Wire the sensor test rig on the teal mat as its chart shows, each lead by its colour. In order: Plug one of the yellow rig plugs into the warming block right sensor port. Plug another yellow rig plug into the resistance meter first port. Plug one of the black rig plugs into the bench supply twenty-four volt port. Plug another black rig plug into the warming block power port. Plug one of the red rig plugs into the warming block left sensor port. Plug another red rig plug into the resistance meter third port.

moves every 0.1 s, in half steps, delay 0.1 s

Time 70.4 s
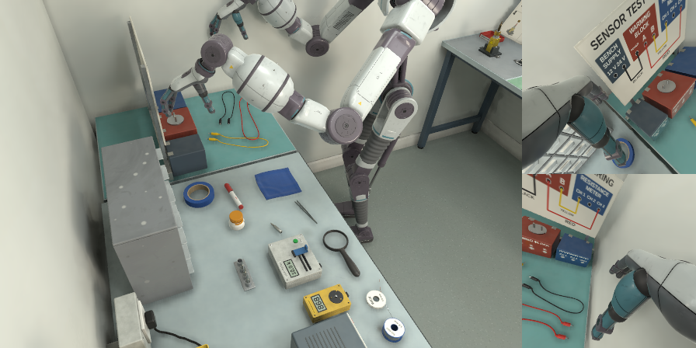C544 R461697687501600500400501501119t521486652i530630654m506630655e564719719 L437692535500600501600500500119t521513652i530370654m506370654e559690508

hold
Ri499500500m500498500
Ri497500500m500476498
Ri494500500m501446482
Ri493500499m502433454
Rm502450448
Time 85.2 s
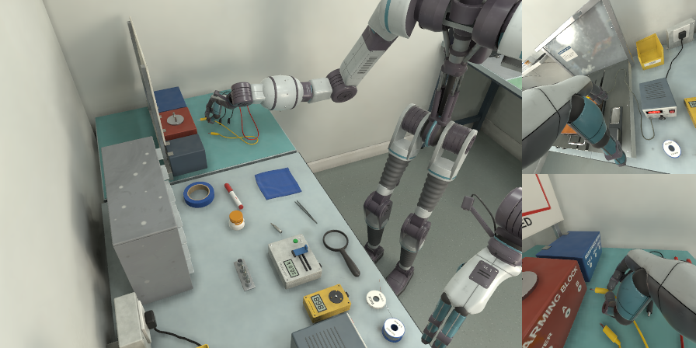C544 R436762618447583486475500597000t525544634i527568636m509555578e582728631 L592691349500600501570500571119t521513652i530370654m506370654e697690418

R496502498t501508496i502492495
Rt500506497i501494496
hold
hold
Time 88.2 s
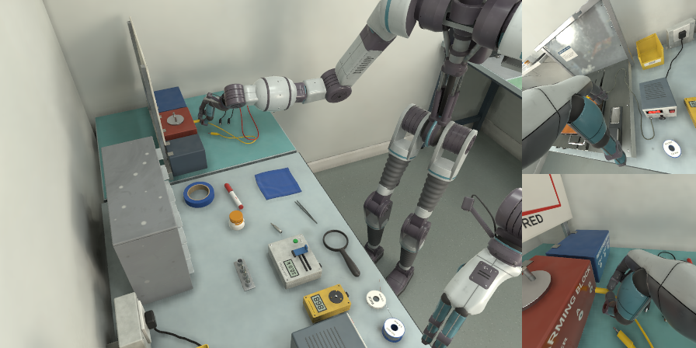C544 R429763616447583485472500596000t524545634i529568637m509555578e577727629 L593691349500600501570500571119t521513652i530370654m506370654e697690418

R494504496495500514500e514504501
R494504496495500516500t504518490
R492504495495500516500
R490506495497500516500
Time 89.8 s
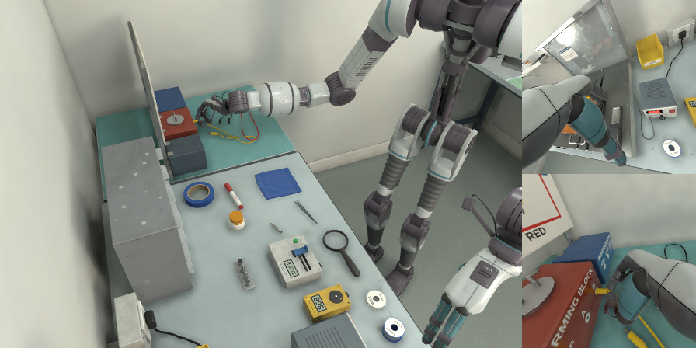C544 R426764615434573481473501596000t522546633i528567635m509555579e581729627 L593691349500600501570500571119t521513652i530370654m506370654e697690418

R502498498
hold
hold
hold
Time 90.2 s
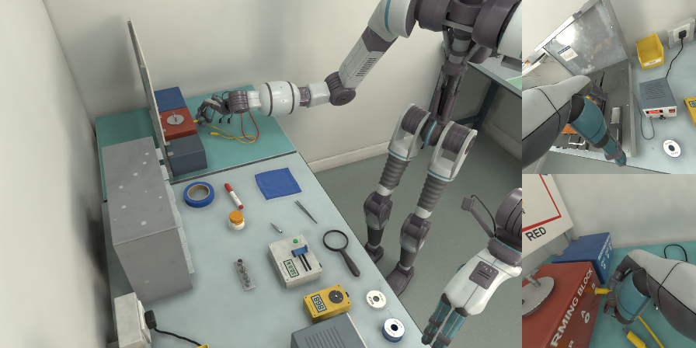C544 R426764615434573481473500596000t522545634i528567635m509555579e581729627 L592692349500600501570499571119t521513652i530370654m506370654e697690418

Ri503483490
Rt503513493i502489494m500500503
Rt502503497i500500498m500498508
Rt502497499i499508500m500500510
Rt502495499i499509500m500500505
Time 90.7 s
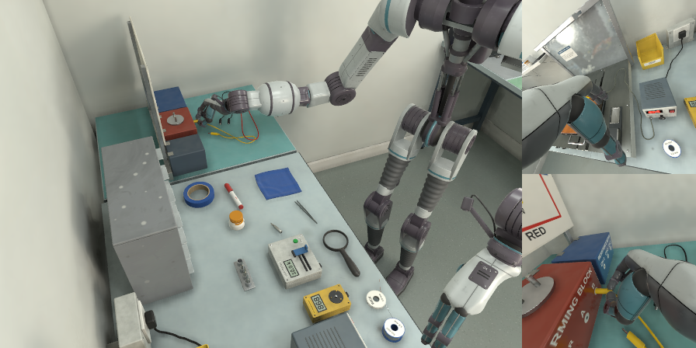C544 R426764615434573481473500596000t523545633i527568635m509554584e581729627 L592692349500600501570499571119t521513652i530370654m506370654e697690418

Rt501495500i499508500m500500503
Ri499503500m500500503
Rt500500501m500500505
R502498500t500499500i500501500m500500503e499498508
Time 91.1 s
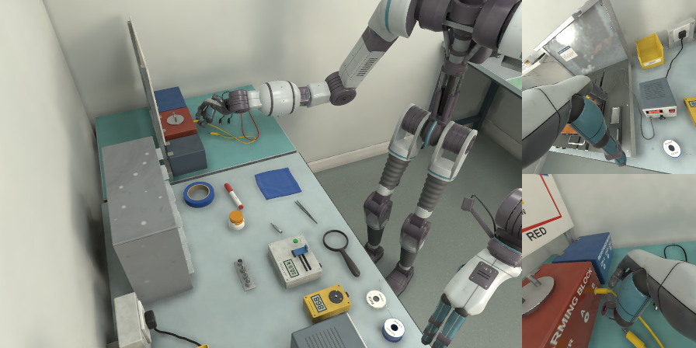C544 R426763615434573481472500596005t524540633i526576635m509554590e581729627 L593692349500600501570499571119t521513652i530370654m506370654e697690418

R512488501500502498500t500499500m500500502e505498508
R526476500500506498500e514502505
R547464490500514494500
R570466479503522490500
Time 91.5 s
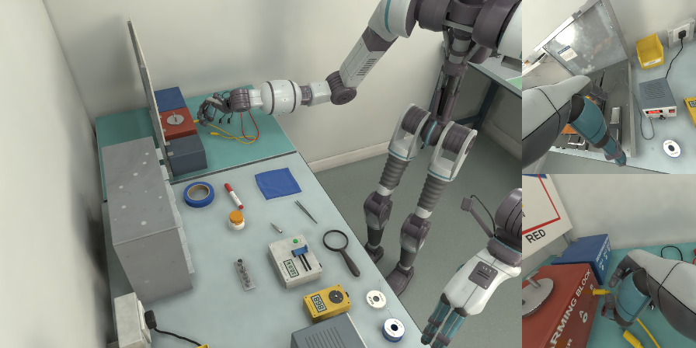C544 R430760615434573483475501597006t524540633i526577635m509554593e584730627 L592691349500600501570500571119t521513652i530370654m506370654e697690418

R588476457503534486500e525528434
R595494441503542482500e519530411
R581516440501542482500e508524402
R560534451501536484500e501516412
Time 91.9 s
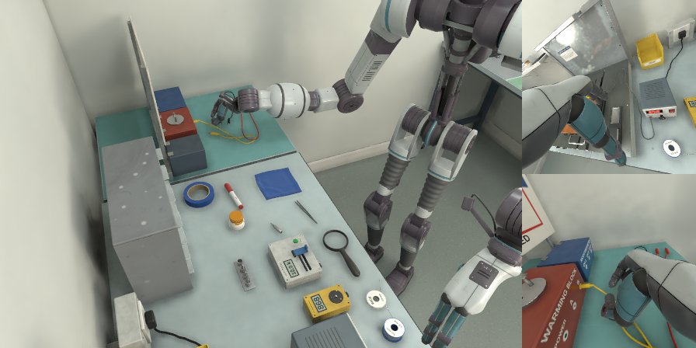C544 R448757607440580499499500600006t524539633i526577635m509554593e589736612 L593692349500600501570499571119t521513652i530370654m506370654e697691418

R537540467501526488500e495508437
R519538483501516492500
R504522496498508496500
hold
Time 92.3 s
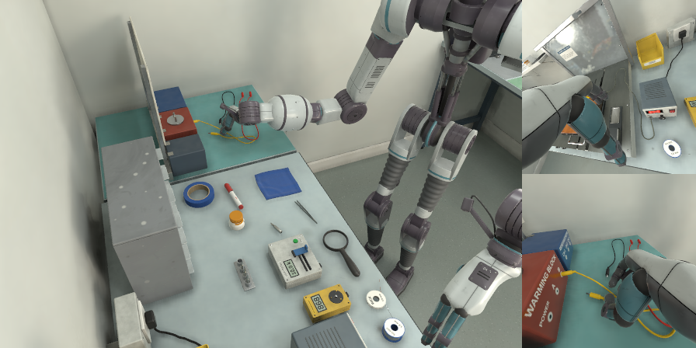C544 R455764601445583508515500599006t524539633i526577635m509554593e588737603 L592692349500600501570499571119t521513652i530370654m506370654e697690418

R500500500500502498500
hold
hold
hold
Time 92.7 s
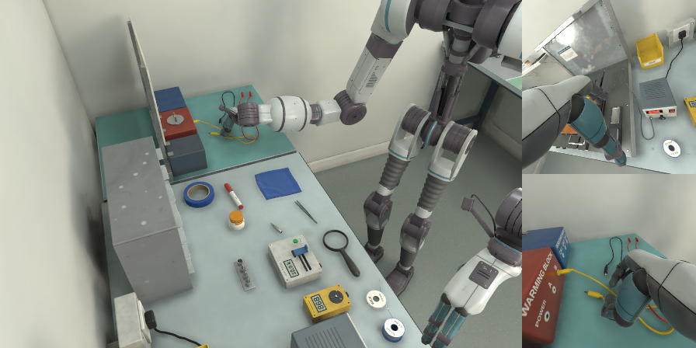C544 R455764601446584509517500599006t524539633i526577635m509554593e588737602 L593692349500600501570500571119t521513652i530370654m506370654e697690418

R488504501
R476510502500502500500
R470518502500504500500
R470524502500504500500
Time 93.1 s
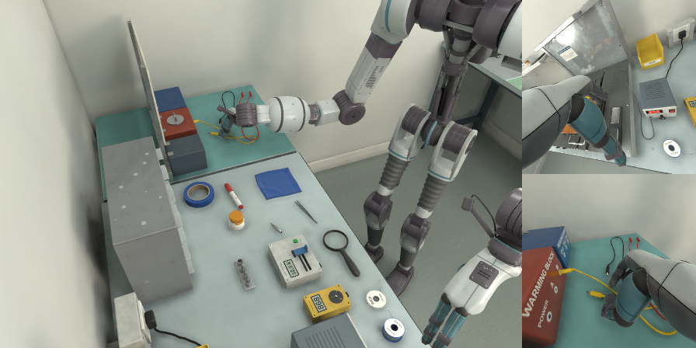C544 R452766602446584509517500598006t524539633i526577635m509554593e584736601 L593691349500600501570500571119t521513652i530370654m506370654e697690418

R480528500
R490524501
R498520502
R500512500
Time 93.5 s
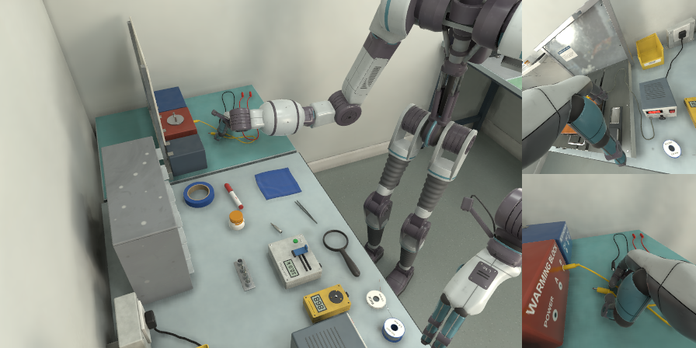C544 R448771602447584510519500598006t524539633i526577635m509554593e582736600 L592692349500600501570499571119t521513652i530370654m506370654e697690418

R500508500
Ri500500501
hold
Rt500504501i500498501
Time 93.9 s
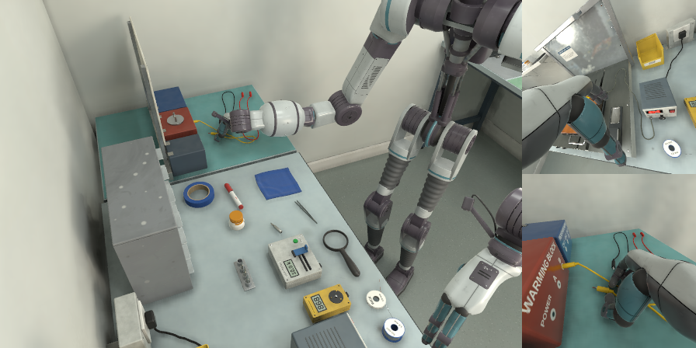C544 R448772602446584510519500598006t525539633i527577635m509554593e582736600 L593692349500600501570500571119t521513652i530370654m506370654e697690418

Rt500505500i500496500
Ri500495500
Rt499504500i500495500
Ri501495500
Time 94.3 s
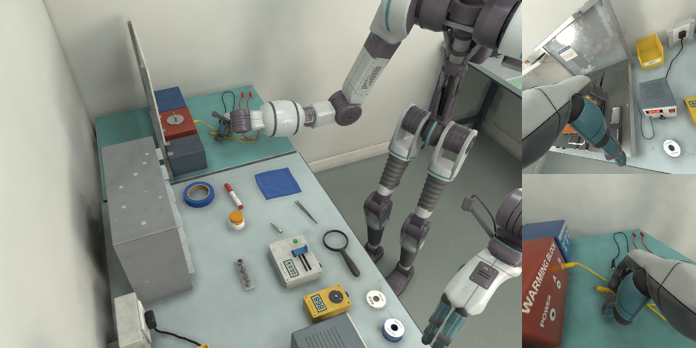C544 R448772602446584510519500598001t525543633i527574635m509554593e582736600 L593692349500600501570500571119t521513652i530370654m506370654e697690418

Ri500500499
Rt499503500i500501500
Rt499504500
hold
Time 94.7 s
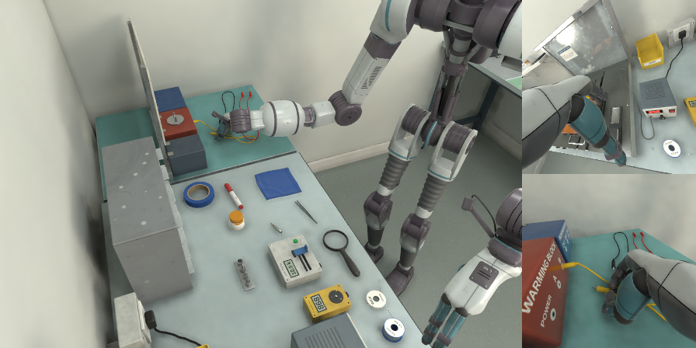C544 R448772602446584510519500598000t525546633i527573635m509554593e582736599 L593692349500600501570500571119t521513652i530370654m506370654e697690418

Rt499504500
Rt499504500
Rt499500499i500498499
Rt500504498i501495498m500500498
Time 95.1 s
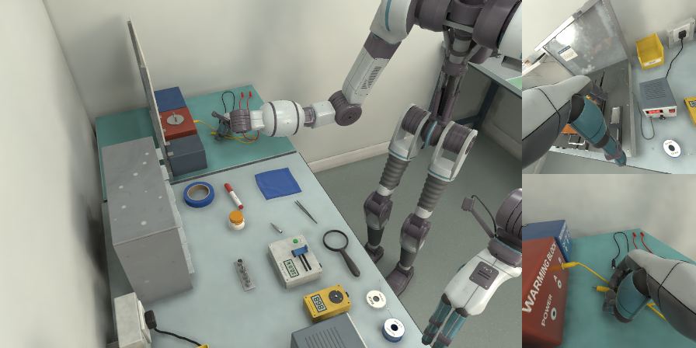C544 R448772602446584510519500598000t525549634i527574635m509554593e582736599 L593692349500600501570500571119t521513652i530370654m506370654e697690418

Rt500507496i501491496m500499496
Rt501509496i502490496
Rm500500496
Rm500500496
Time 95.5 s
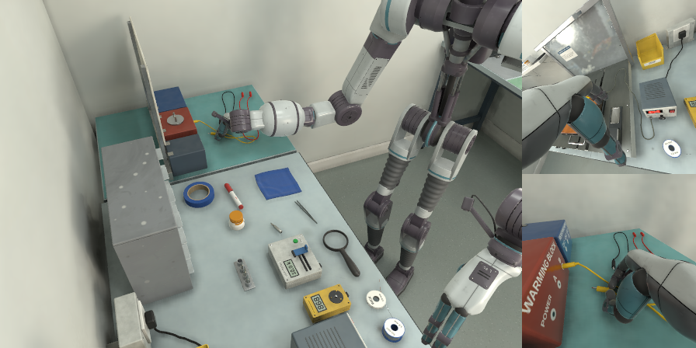C544 R448772602446584510519500598000t525548633i527572635m509554589e582736599 L593691349500600501570500571119t521513652i530370654m506370654e697690418

Rm500500496
Rt500510495m500500496
R498500500
R498490500500500500500m500500496
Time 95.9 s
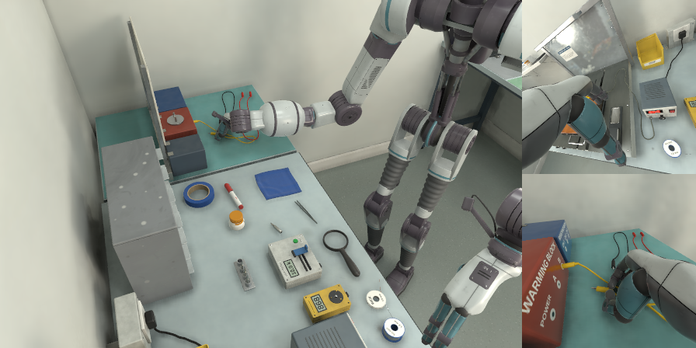C544 R448772602446584510519500598000t525548633i527572636m509554584e582736599 L593691349500600501570500571119t521513652i530370654m506370654e697690418

R498472506500498500500e497498514
R495452518500494500500t500507496i501493496m500500497e496496528
R489444543500486500500t500506497i501494497m500501498e500494552
R478444571500474500500t500504498i500495498m500501498e506490581
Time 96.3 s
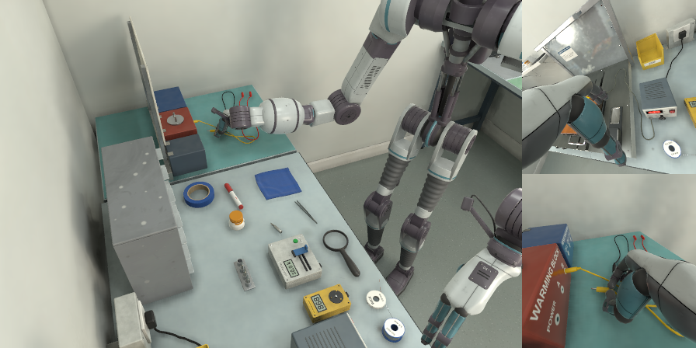C544 R447765604446584509516500599000t525548633i527573636m509554580e582735605 L592691349500600501570500571119t521513652i530370654m506370654e697690418

R467456594500466502500i501494497m500502498e508482603
R457474607500462502500t500505497m500501499e507476613
R450494604500462502500t500506497e501468608
R442512598500462500500t500507496i501493496e492464600
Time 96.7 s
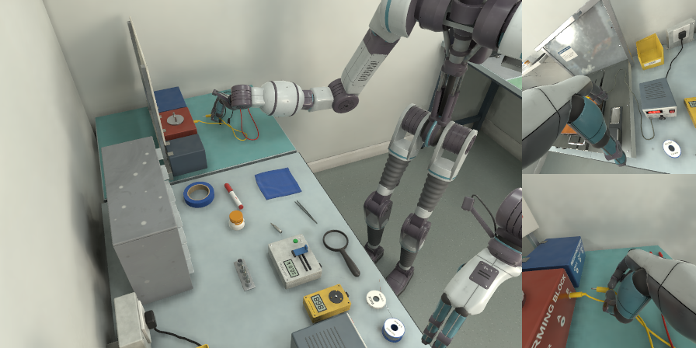C544 R440758623445584496493500600000t525548633i527572636m509556578e583730626 L593691349500600501570500571119t521513652i530370654m506370654e697691418

R436514573498468502500t501508496i501492496e480466573
R442520548500478502500t501509495i501491495e472472544
R454518520500488502500t501510495i502490495
R470510504
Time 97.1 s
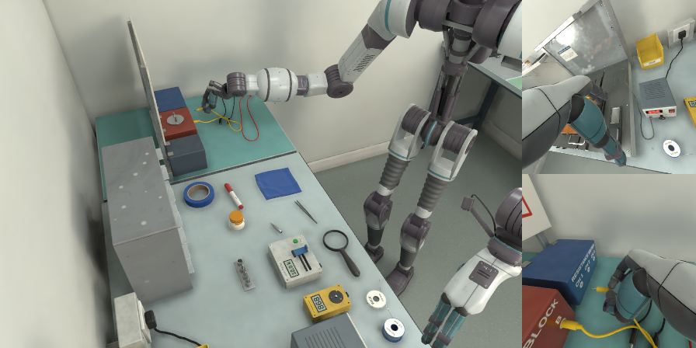C544 R428761636447584486473500596000t524548633i527572636m509556578e577724637 L592691350500600501570500571119t521513652i530370654m506370654e697690418

R486506499
R496502498t501509496i502491496
Rt501506497i501494497
Rt501505497i501495497
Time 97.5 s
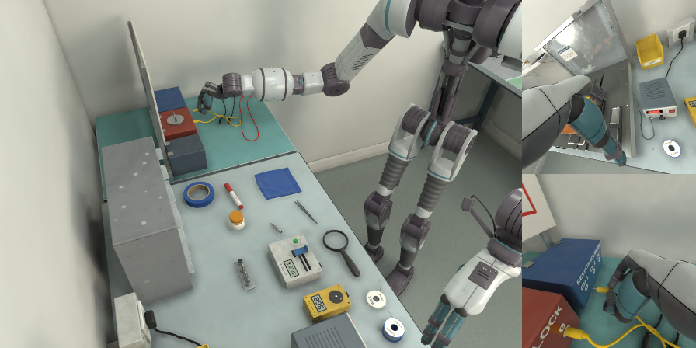C544 R426762636447584485472500596000t524548634i527572636m509556578e576724636 L592691349500600501570500571119t521513652i530370654m506370654e697690418

hold
hold
hold
hold
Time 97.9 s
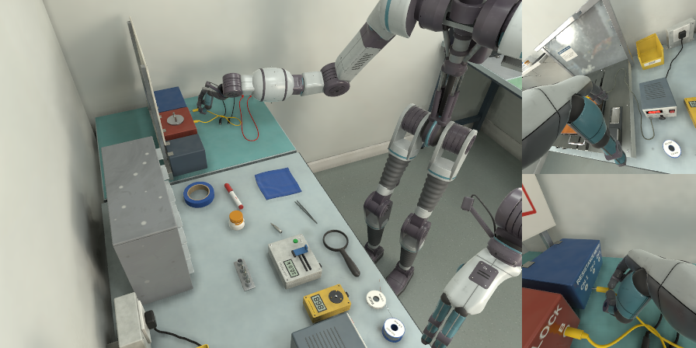C544 R426762636447584485472500596000t524548633i527572636m509556578e576724636 L592691349500600501570500571119t521513652i530370654m506370654e697690418

R500500500
hold
R496500500500500502500
R490502497498500506500
R488504495497500508500
R488502495
R490500497
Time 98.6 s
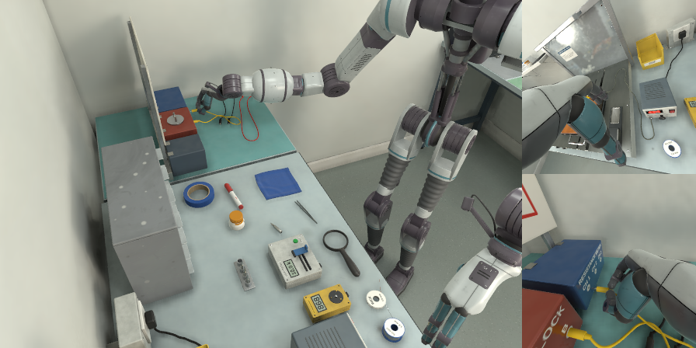C544 R424763635444581484472500596000t524548633i527572636m509556578e576724635 L592691349500600501570500571119t521513652i530370654m506370654e697690418

R490498497
R492500497
R494500498
R496500498
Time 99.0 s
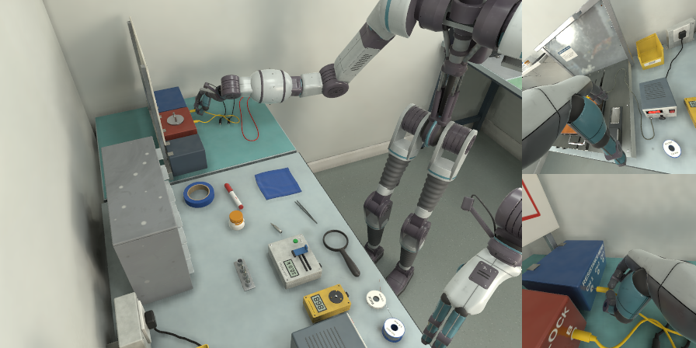C544 R422763635444581484472500596000t524548633i527572636m509556578e574724634 L592691349500600501570500571119t521513652i530370654m506370654e697690418

hold
Ri501494497
Rt500507497i501493497
Rt501508496
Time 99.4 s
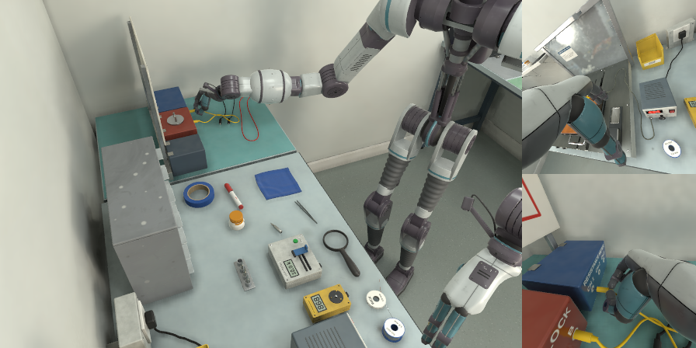C544 R422763635444581484472500596000t524548633i527572636m509556578e574724634 L593691349500600501570500571119t521513652i530370654m506370654e697690418

Ri502491496
Rt501509495i502490495
Rt501510495
hold
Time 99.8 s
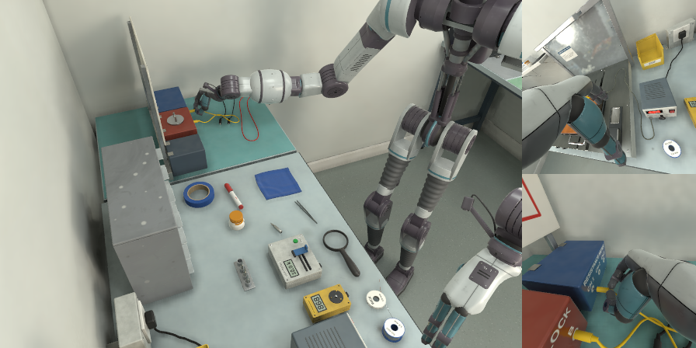C544 R422762635444581484473500596000t524548633i527572636m509556578e574724634 L593691349500600501570500571119t521513652i530370654m506370654e697690418

R496502498498500504500t502514492i503486492m500500501
R496502498497500512500t503517490i504483490
R494504498495500518500
R494504498494500522500
R492504495492500523500m500500499e525514492
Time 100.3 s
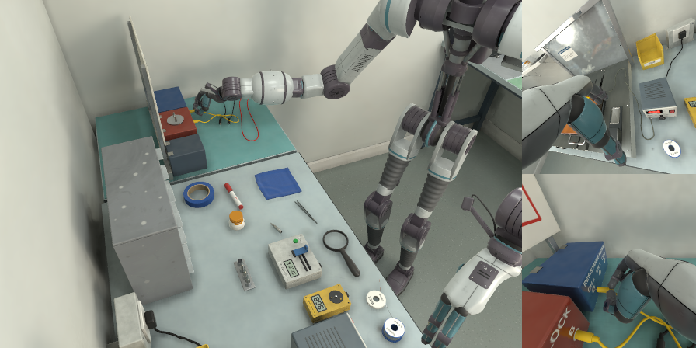C544 R421763635437576482473500596000t524549633i527572636m509556579e577726632 L593691350500600501570500571119t521513652i530370654m506370654e697690418

R492506495492500525500
R489504493494500522500
R483502491497500512500
R477500488
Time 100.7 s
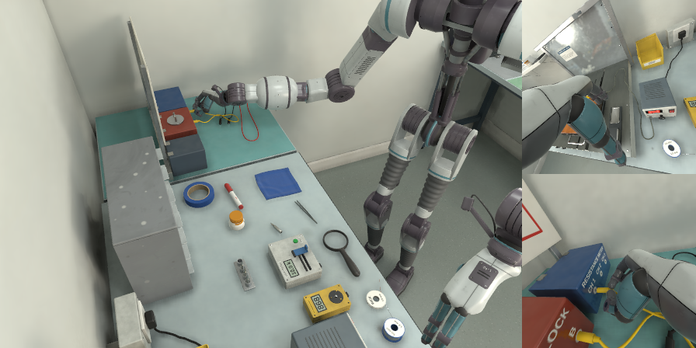C544 R420763634427565479473500596000t523549633i527573636m509556578e581729630 L593691350500600501570500571119t521513652i530370654m506370654e697691417

R475502488
R475502486
R479502486
R481504486
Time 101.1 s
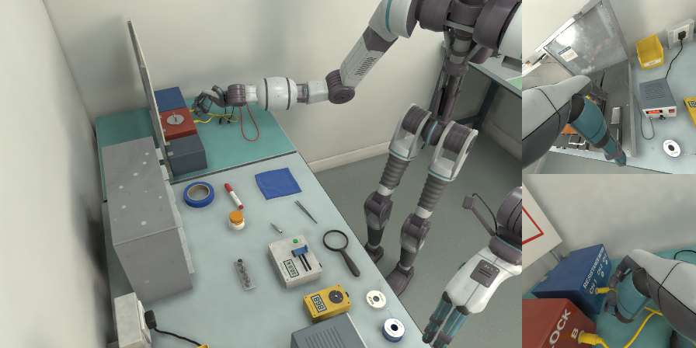C544 R418763633426563479473500596000t523548633i527572635m509556578e580729628 L593691350500600501570500571119t521513652i530370654m506370654e697691417

R485506491
R489506493
R492504497
R498502500
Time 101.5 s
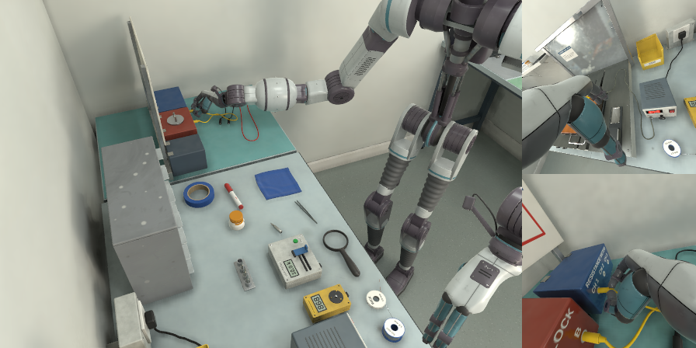C544 R418763633426563479473500596000t523548633i527573635m509556578e580729628 L593691350500600501570500571119t521513652i530370654m506370654e697691417

R500502502
R500502500
R500502500
hold
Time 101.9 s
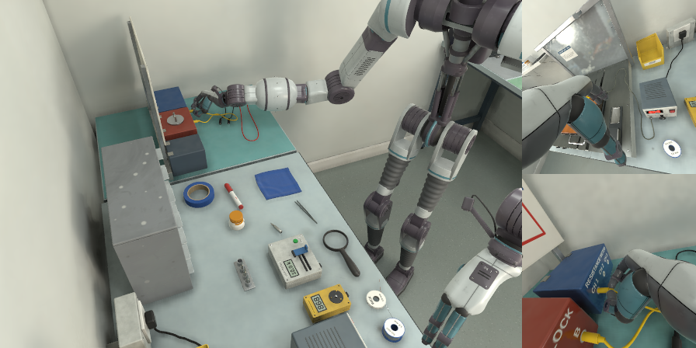C544 R418763633426564479472500596000t523548633i527572635m509556578e580729629 L593692349500600501570500571119t521513652i530370654m506370654e697691418

Rt503516491i503484492
Rt502512493i502488494
Rt502511494i502489495
Rt502504497i501494497m500499505
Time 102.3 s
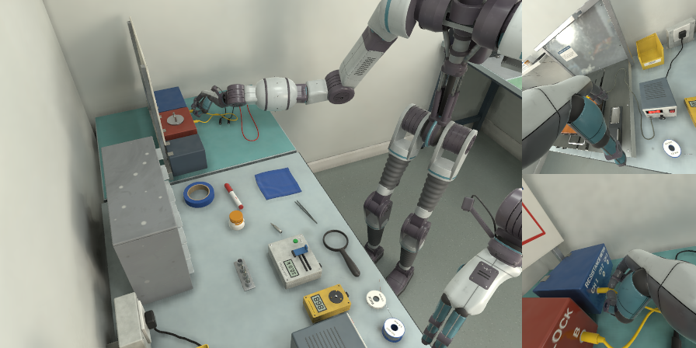C544 R418763634426564479472500596000t523548634i527572635m509556578e580729629 L593692349500600501570499571119t521513652i530370654m506370654e697691418

Rt501497499i500501499m500499507
Rt501493500i500503500m500498511
Rt500493500i499504501m500499510
Rt500494500m500500507
